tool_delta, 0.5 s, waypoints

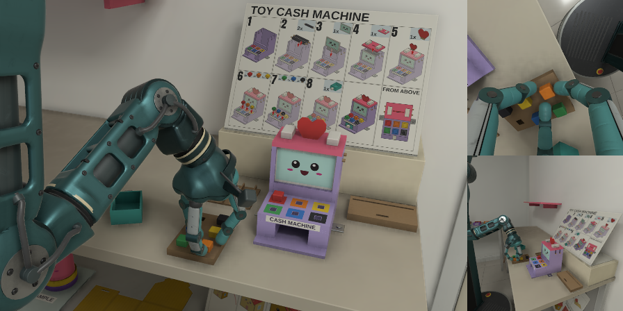R -32 424 600, 2 100 5, -98 3 -21, 28, tips 0 -22 153, 19 11 152, -19 11 153. Base. Camera 456, 1 42 91, 100 -3 0

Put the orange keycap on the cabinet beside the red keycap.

R500500504500500500490t500505500i496498500m505497500 B500500500
